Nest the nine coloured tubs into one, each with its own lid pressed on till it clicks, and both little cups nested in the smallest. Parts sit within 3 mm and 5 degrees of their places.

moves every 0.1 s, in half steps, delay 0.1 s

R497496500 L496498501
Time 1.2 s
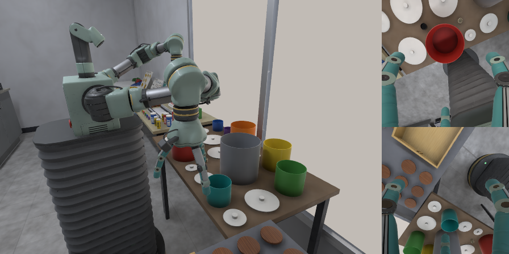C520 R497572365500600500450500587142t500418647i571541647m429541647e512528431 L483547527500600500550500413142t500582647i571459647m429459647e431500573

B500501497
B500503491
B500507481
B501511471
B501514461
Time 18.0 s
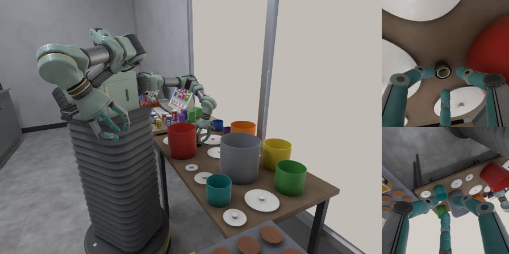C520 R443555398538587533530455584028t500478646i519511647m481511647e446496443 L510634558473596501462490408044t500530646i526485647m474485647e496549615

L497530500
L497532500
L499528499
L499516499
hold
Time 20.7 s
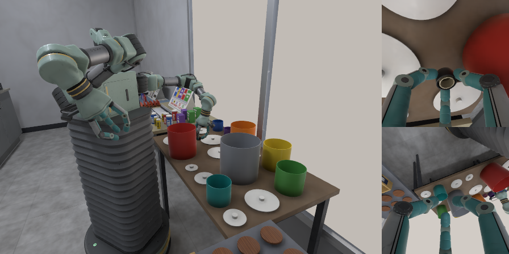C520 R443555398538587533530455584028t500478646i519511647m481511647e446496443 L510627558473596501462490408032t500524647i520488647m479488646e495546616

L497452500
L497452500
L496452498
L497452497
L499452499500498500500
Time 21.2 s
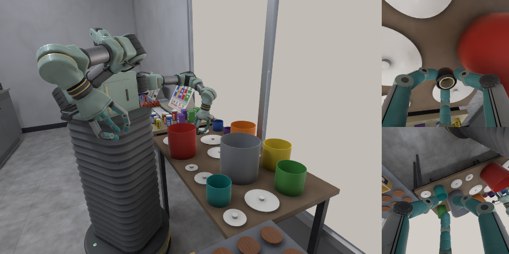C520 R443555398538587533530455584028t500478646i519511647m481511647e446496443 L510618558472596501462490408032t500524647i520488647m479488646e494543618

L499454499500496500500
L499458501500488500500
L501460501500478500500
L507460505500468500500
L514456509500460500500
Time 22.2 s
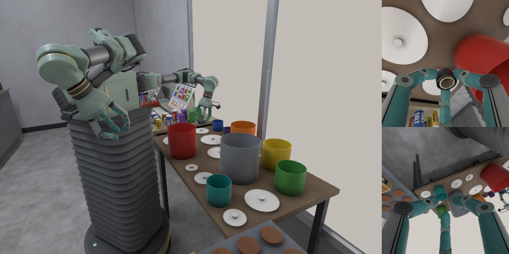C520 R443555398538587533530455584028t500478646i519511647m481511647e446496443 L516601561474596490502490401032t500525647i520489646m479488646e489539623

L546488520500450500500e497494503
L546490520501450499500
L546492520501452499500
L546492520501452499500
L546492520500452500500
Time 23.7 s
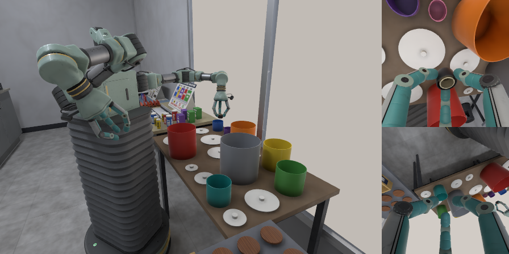C520 R443555398538587533530455584028t500478646i519511647m481511647e446495443 L548597573496596472589490455032t500525647i520489646m479488646e488539624

L545492519501452499500
L547490519499452499500
L546494520499452499500
L546498520500452500500
L543506517501450499500
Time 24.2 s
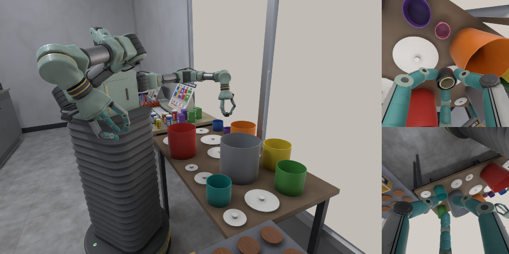C520 R443555398538587533530455584028t500478646i519511647m481511647e446495443 L559596578506596473599490488032t500525647i520489646m479488646e490539622

L542514516501450499500
L536524515501452499500
Re501504501 L531530512500452500500e513506485
L522538509500454500500
L515540505499456499500
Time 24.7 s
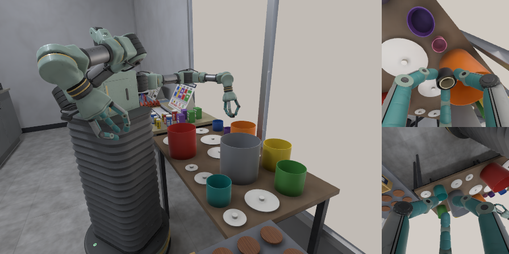C520 R443555398538587533530455584028t500478646i519511647m481511647e446495443 L568601581515596477597491524032t500525647i520489646m479488646e492541619

L508542503500464497500
L501544501501476499500
L499548501500486500500
L497554500500494500500
L497558500
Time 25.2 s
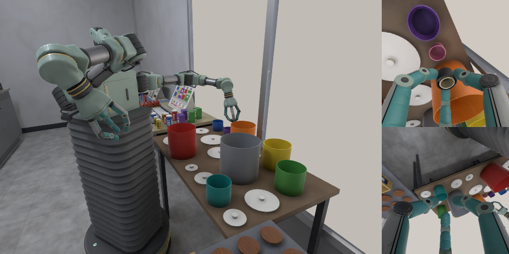C520 R443555398538587533530455584028t500478646i519511647m481511647e446495443 L570611582519596481590490543032t500525647i520489646m479488646e493544619

L496558498
L496558498
L496558498
L497552500
L497542500t500494498i495504498m505503499
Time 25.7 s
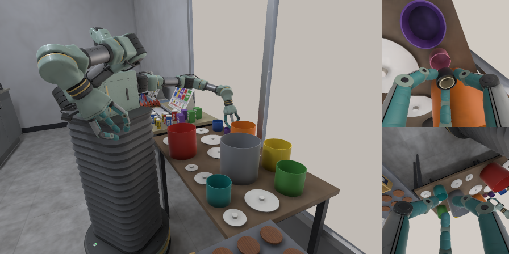C520 R443555398538587533530455584028t500478646i519511647m481511647e446495443 L570624582520596481590490543032t500525647i520489646m479488646e494549617

L497526500
hold
hold
hold
hold
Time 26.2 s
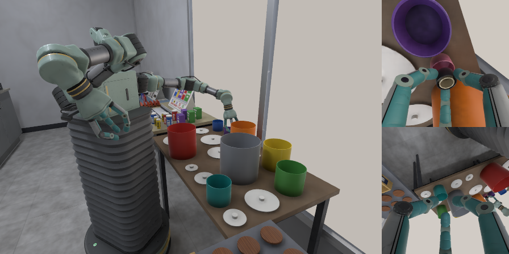C520 R443555398538587533530455584028t500478646i519511647m481511647e446495443 L570629582520596481590490544032t500524647i520489646m479488647e494551616

hold
hold
L497500500501500501500
L497504500
L497508500
L497508500
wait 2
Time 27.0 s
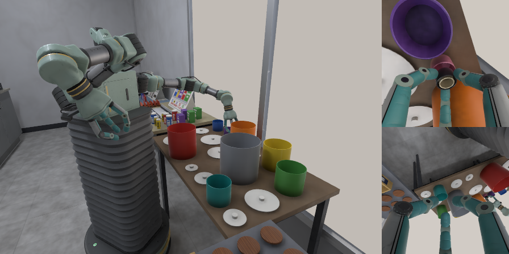C520 R443555398538587533530455584028t500478646i519511647m481511647e446495443 L570631582519596481590491543032t500524647i520489646m479488647e495552615

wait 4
L496496498
hold
hold
Lm505505498
hold
hold
Lt500497499i497502499m503502499
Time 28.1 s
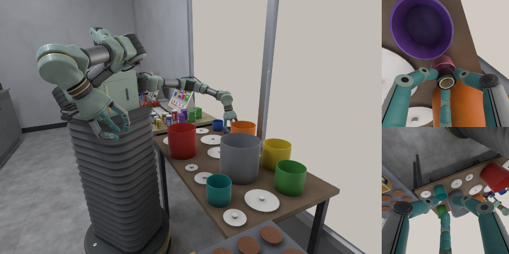C520 R443555398538587533530455584028t500478646i519511647m481511647e446495443 L570631582519596481590491543032t500524647i520489646m479488647e495552615

Lt500499500i500500501m500499500
Lt500502500i501499500m499499500
Lt500503500i502499500m498499500
Lt500504500i503498499m497498500
Lt500504500i504498500m496498500
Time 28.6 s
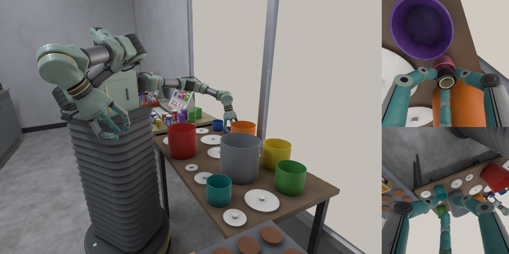C520 R443555398538587533530455584028t500478646i519511647m481511647e446495443 L570631582519596481590491543037t500527647i522487647m477486647e495552615

Lt500502500
Li502499500
Lm500500499
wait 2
L497472500t500502500i502499500m498499500
L497446500
L497412500i502499500
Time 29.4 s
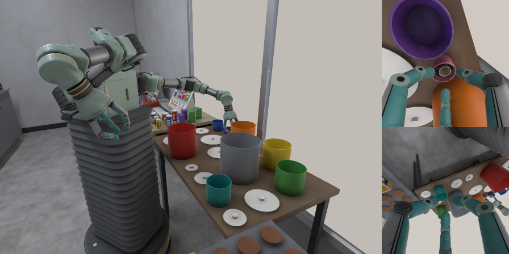C520 R443555398538587533530455584028t500478646i519511647m481511647e446495443 L570630582519596481590491543044t500530647i526485647m474485646e494551616

L496392498
L496390498
L494404500501502501500
L487436495505508506500
L480468494510516510500
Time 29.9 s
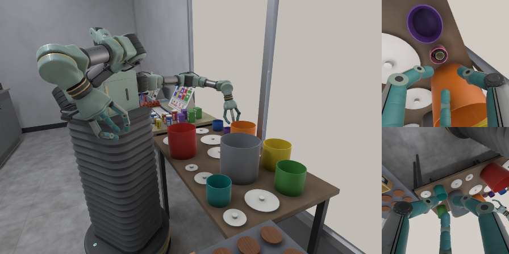C520 R443555398538587533530455584028t500478646i519511647m481511647e446495443 L569610582519596482590491543047t500532647i527484647m473484647e493543619

L473494492515524513500
L469510490521530516500
L471520492523534516500
L475532491523534516500
L483552494519528512500
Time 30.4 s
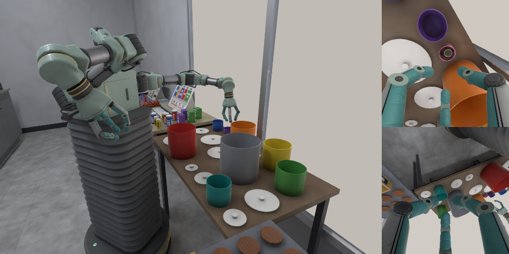C520 R443555398538587533530455584028t500478646i519511647m481511647e446495443 L564610581506599492597496524047t500532647i527484647m473484647e496542614

L490570495515520510500
L493586498510512505500e520528465
L496588498
L496574501
L496552498
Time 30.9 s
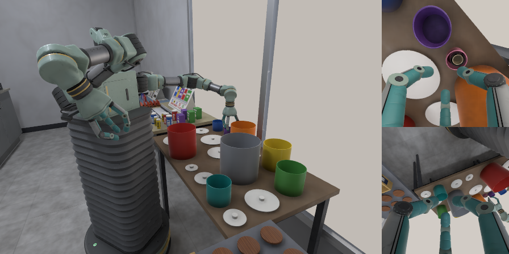C520 R443555398538587533530455584028t500478646i519511647m481511647e446495443 L563627581500600500599500512047t500532647i527484647m473484647e500548608

L497528500
hold
hold
hold
L497502497
L499510496
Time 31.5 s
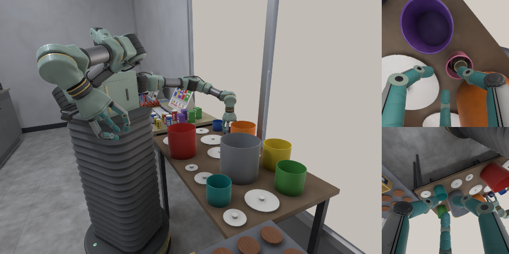C520 R443555398538587533530455584028t500478646i519511647m481511647e446495443 L563632581500600500599500512047t500532647i527484647m473484647e500550607

L499518496
L499520499
L499518499
L497516500
L491510503
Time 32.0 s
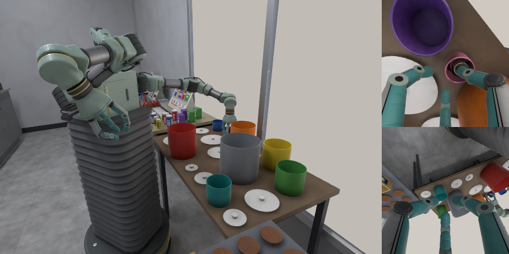C520 R443555398538587533530455584028t500478646i519511647m481511647e446495443 L563636580500600500599500512047t500532647i527484647m473484647e501552605

L487502507
hold
hold
L497496497
L500496494
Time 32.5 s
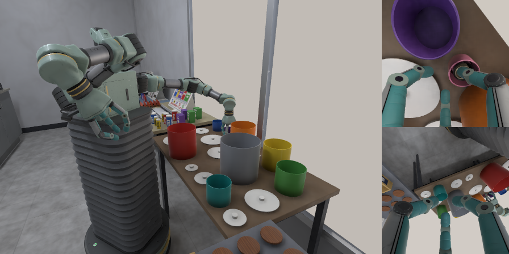C520 R443555398538587533530455584028t500478646i519511647m481511647e446495443 L562638581500600500599500512047t500532647i527484647m473484647e500553606

L502496493
hold
hold
L496494501
L496486501
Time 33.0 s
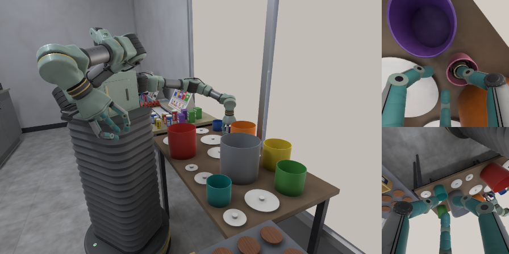C520 R443555398538587533530455584028t500478646i519511647m481511647e446495443 L562638580500600500599500512047t500532647i527484647m473484647e501553606

L496478501
L497470500
L497466500
L497472500
hold
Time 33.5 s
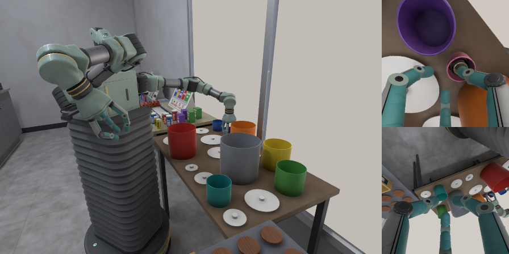C520 R443555398538587533530455584028t500478646i519511647m481511647e446495443 L562633581501600500599499512047t500532647i527484647m473484647e500550607

hold
hold
L496476498
L496452498
L496418496
